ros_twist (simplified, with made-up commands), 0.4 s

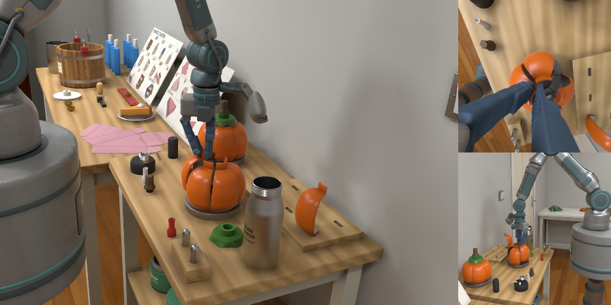R 480 127 147, 1 0 -100, 90 -43 1, 6. Base. Camera 129 -902 622, 34 85 -40, 93 -35 5

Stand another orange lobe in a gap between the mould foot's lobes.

twist: {linear: {x: 0.005, y: -0.004, z: -0.008}, angular: {x: 0.00, y: 0.00, z: 0.00}}
gripper: {position: 0.000}
cmd_vel: {linear: {x: 0.000, y: 0.000}, angular: {z: 0.000}}
